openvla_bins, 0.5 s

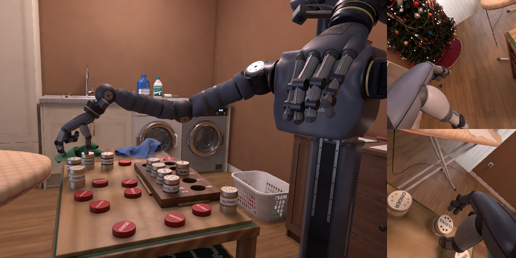R -402 77 949, -3 99 15, -91 3 -40, 54, tips 15 12 124, 24 81 126, 6 82 126, -10 40 66, -22 39 59. L 180 -26 422, -4 99 16, 76 -7 64, 96, tips 15 12 123, 21 -106 124, 4 -106 125, -13 -107 122, -28 -104 102. Base. Camera 334, 4 -99 -16

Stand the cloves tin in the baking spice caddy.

125 131 128 128 128 128 130 128 132 128 128 125 128 128 124 127 128 128 128 128 128 128 128 128 128 128 128 128 255 128 128 128 128 128 128 128 128 128 128 128 128 128 128 128 128 128 128
